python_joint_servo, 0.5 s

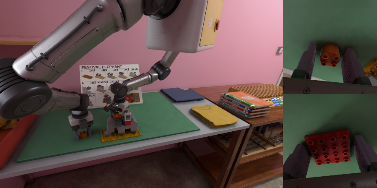R joints 28 10 -81 86 29 -82 -26, 317 34 25, 0 0 -100, 98 19 0, 78. L joints 30 49 -80 100 43 -64 39, 344 267 32, -1 0 -100, -34 -94 0, 46. Torso joints 520. Base. Camera -194 586 486, 51 -77 -38, -83 -56 4
right.servo_j([0.488, 0.178, -1.408, 1.503, 0.515, -1.433, -0.453])
right.gripper.move(0.078)
left.servo_j([0.531, 0.856, -1.392, 1.748, 0.759, -1.116, 0.680])
left.gripper.move(0.046)
torso.move(0.520)
base.move(0.000, 0.000, 0.000)

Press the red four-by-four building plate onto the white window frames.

right.gripper.move(0.053)
left.gripper.move(0.000)
